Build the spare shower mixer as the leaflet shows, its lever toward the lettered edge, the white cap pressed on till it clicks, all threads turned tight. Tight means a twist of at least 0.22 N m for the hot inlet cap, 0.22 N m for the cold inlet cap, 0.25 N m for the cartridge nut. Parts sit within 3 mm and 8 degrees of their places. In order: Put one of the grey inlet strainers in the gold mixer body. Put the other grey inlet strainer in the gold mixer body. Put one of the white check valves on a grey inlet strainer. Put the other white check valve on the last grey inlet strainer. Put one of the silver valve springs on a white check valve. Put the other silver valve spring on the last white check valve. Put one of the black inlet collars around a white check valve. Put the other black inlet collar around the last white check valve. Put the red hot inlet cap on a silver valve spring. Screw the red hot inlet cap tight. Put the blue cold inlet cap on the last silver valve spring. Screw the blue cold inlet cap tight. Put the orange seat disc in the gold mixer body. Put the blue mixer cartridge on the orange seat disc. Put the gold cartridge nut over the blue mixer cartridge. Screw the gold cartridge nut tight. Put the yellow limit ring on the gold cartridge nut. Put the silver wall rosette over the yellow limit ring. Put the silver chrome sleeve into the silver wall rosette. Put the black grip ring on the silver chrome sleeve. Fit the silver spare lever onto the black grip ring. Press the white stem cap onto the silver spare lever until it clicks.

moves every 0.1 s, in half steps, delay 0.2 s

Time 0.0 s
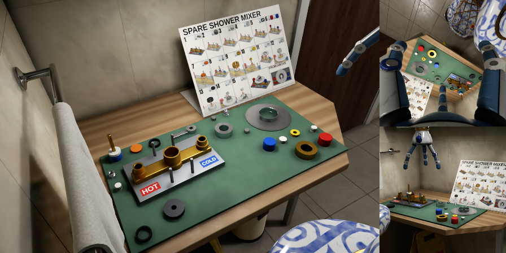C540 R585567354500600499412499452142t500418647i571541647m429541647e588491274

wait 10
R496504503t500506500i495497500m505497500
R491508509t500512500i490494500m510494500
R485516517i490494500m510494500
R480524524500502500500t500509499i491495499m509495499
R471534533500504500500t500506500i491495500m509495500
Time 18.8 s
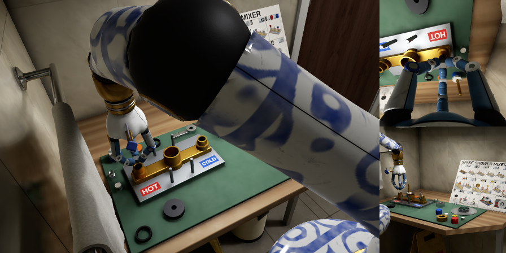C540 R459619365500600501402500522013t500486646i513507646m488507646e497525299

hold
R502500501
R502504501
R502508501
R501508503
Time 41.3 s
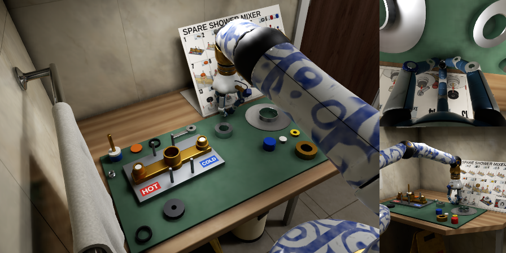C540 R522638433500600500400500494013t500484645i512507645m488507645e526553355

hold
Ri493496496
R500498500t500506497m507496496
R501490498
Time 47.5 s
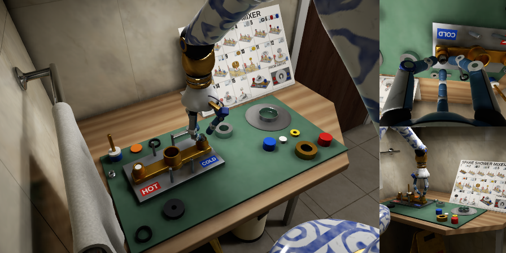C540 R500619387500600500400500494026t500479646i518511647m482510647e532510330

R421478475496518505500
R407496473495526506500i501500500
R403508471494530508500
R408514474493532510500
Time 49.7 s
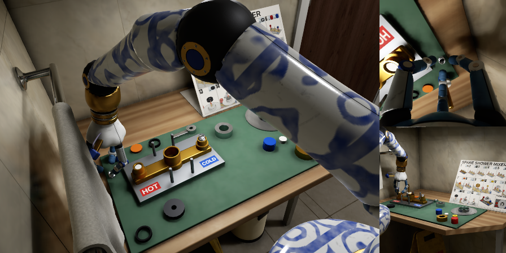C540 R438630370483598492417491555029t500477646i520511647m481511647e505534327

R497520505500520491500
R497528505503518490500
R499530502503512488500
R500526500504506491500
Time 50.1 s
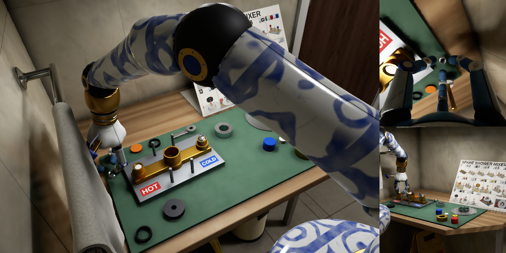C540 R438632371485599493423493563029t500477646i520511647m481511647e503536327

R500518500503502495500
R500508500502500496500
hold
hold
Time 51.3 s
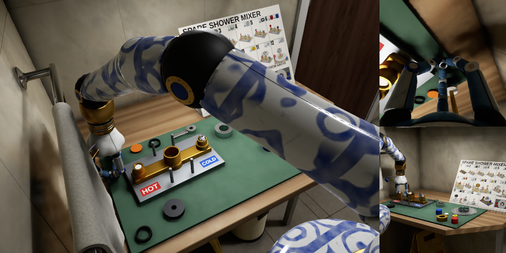C540 R438638371492600496426497567015t500486647i514508648m487508647e499541325

Rt500508496m511494494
hold
Ri490495495m510495495
hold
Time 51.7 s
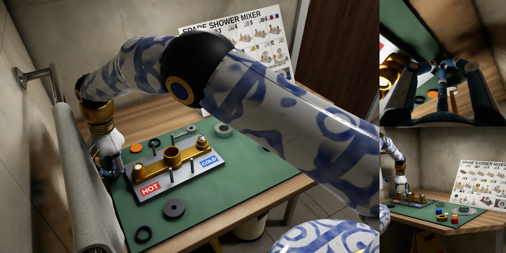C540 R438638371492600496426497567012t500487646i513507646m487507646e499541325

hold
R502492501499500502500
R503482499497500505500
R505466498495500511500
R511452496495498511500
R526440492499498502500e522446482
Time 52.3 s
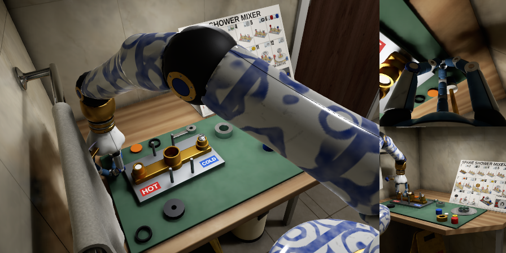C540 R439636371491599495426496567012t500487646i513507646m487507646e500539326

R544434488504496491500
R561440480506494487500
R571454476505494489500
R565474480502496492500
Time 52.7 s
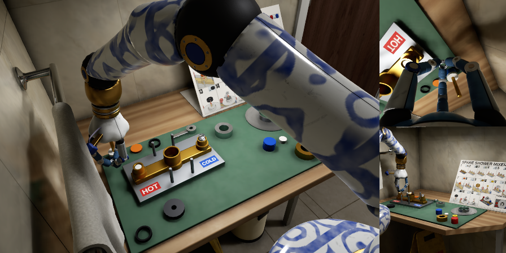C540 R444624370488599495425495566012t500487646i513507646m487507646e505528323

R552490485
R530506492500498496500
R513512495
R504512497
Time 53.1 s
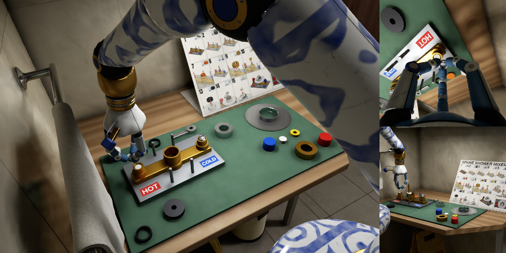C540 R457618365493600497423497563012t500487646i513507646m487507646e512516317

hold
hold
hold
hold
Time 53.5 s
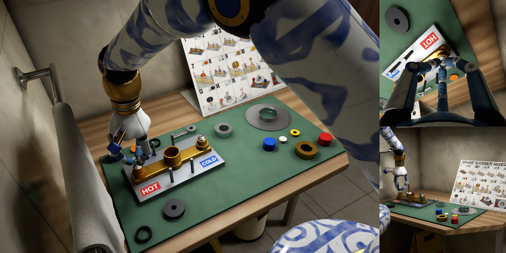C540 R459620365495600497422498563012t500487646i513507646m487507646e512516317

R500504500
R500508500
R503508499
R503506499
R501506498t500508496i491496495m510496495
R500508500
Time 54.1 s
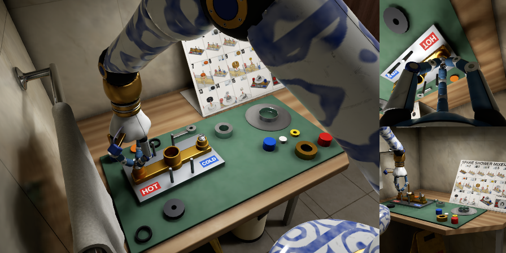C540 R459621365495600497422498563012t500487646i513507646m487507646e512517317

R500508500
R500506500500502500500t500504498i495497498m505498498
R500504500500504500500t500499500i500499500m500499500
Ri501500500m499500500
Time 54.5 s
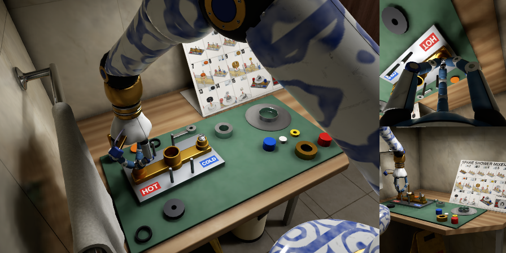C540 R459623365495600497422498563012t500488646i513507646m488508646e511517318

R502500501500498500500t500498500i501501500m498500500
Rt500498500i501501500m497501500
Rt500497500i502502500m497501500
Rt500496500i503502500m497502500
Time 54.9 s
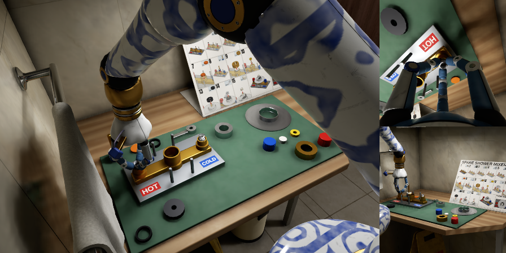C540 R459623365495600497423498564015t500486646i515508646m487508646e511517318

Rt500496500
Rt500497500
R500492500i501501500m499501500
R500480500t500499500
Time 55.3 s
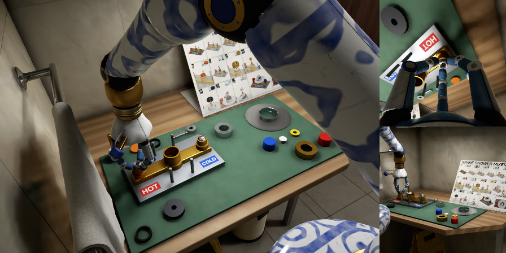C540 R459623365495600497423498563022t500482646i517509646m483509646e511517318

R501472494
R502470483502500496500
R502478477503500493500
R502488472504498491500
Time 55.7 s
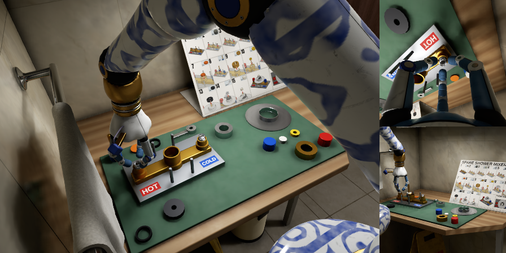C540 R459620364495600497423498563025t500480646i518510646m482510646e512516317

R502496477
R503498488502500496500
hold
hold
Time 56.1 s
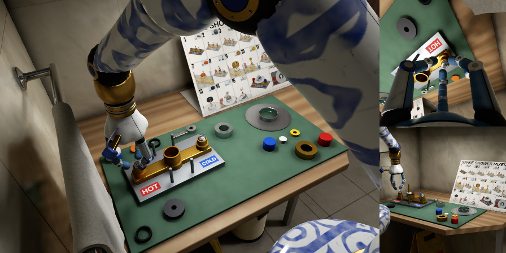C540 R460617359499600500422500563025t500480646i518510646m482510646e512513312

Rt500499501m499501501
Rt500490504i508505503m492505503
Rt500474506i525514506m475514506
Rt500455504i542524503m458524503
Rt500450497i545526497m455526497
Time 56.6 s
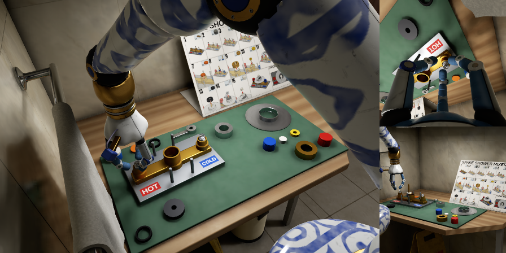C540 R460617359500600500422500563029t500478647i519511647m481511647e512513311

Rt500465495m467519494
Rt500479495i517510495m483510495
hold
Rt500496499
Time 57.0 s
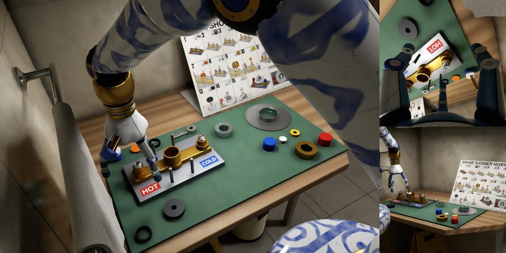C540 R460617359500600500422500563133t500425649i565537649m436537649e512513312

hold
Rt500504500i498499500m502499500
R500492500t500509500i493496500m507496500
R500482500t500512500i490495500m510494500
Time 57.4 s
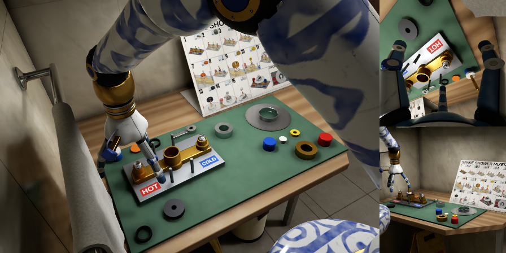C540 R460617359500600500422500563142t500417647i571541647m429541647e512513312

R500466500500496500500t500511499i491495499m509495499
R500452500500492500500t500508499i491495499m509495499
R502440501499484502500t500506500i491495500m509495500
R502432501499478502500t500505500i490494500m510494500
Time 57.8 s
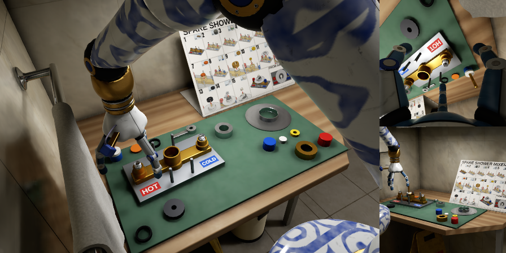C540 R460613359500600500422500562126t500429647i561535647m439535647e513512311

R503440499499476502500t500506500i489494500m511494500
R500454496499478502500t500507500i490494500m510494500
R500472491500482500500t500508500i490494500m510494500
R503490484498484499500t500508500i490494498m510494498
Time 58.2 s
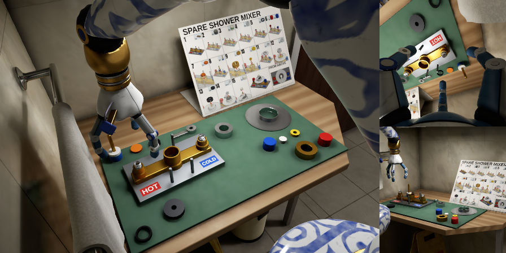C540 R460600359498600500413499550103t500437647i550529647m450529647e519507310

R504508473497480501500t500508500i490494495m510494495
R506524465499472502500t500509500i490494491m510494491
R506540456501462503500t500509500i489494488m511494488
R506550450500454504500t500511496i491495491m509495491
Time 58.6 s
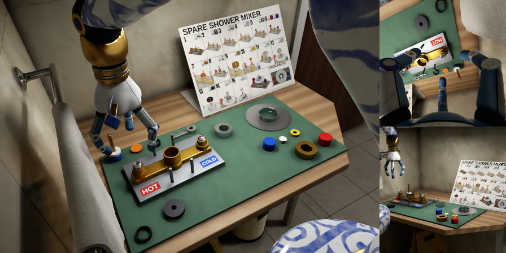C540 R461597355498600498407499537078t500446647i538522645m462522645e521505309

R508558446498448504500t500512491i497498494m504498494
R509566444498446504500t500512488i498499498m502499498
R507568444499448506500t500511490i499499499m501499499
R509566444499452506500t500506500i495497499m505497499e492504498
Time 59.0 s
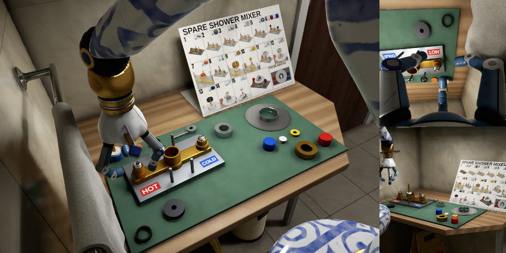C540 R462607345496600497400496505052t500459643i527515633m473515633e523503307

R509566449499460506500t500497504i499499500m501499500
R506566450499468506500t500498500
R506558461500480504500t500502495
R504548473502490501500t500502497i498499500m502499500
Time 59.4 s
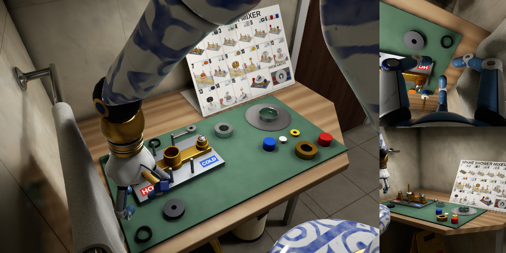C540 R464622333493600495405492470042t500468638i524514632m476514632e521505308

R502534487501496498500t500502498i495497498m505497498
R502522496t500499499i499500500m501500500
R500510500t500502498i502502500m498502500
Rm496502501
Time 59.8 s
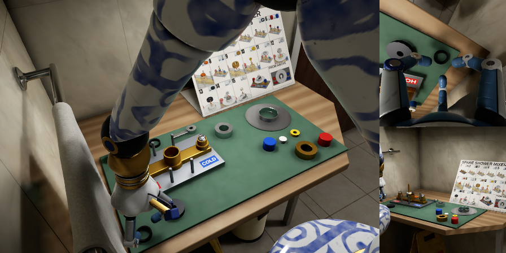C540 R465632327493600495409491460042t500469634i524514632m476514632e517508309

hold
Rt500501500
hold
hold
